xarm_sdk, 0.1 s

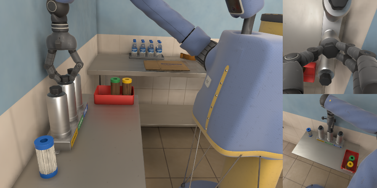R 778 -37 234, 0 0 -100, 100 1 0, 30, tips 0 -28 176, 15 24 177, -15 25 177. Base. Camera 583 807 511, -13 -91 -39, -99 12 5
arm.set_servo_cartesian([777.8, -36.9, 234.4, -180.0, 0.1, 90.4])
arm.set_gripper_position(165)
arm.move_thumb(0.0, -27.5, 175.6)
arm.move_index(15.2, 24.4, 176.9)
arm.move_middle(-15.2, 24.7, 177.0)
base.move(0.0, 0.0, 0.0)

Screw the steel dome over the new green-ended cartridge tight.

arm.set_servo_cartesian([778.4, -37.2, 234.4, -180.9, 0.0, 77.4])
arm.set_gripper_position(86)
arm.move_thumb(0.0, -19.5, 173.1)
arm.move_index(15.2, 18.4, 175.4)
arm.move_middle(-15.2, 18.8, 175.5)
base.move(0.0, -0.1, 0.0)
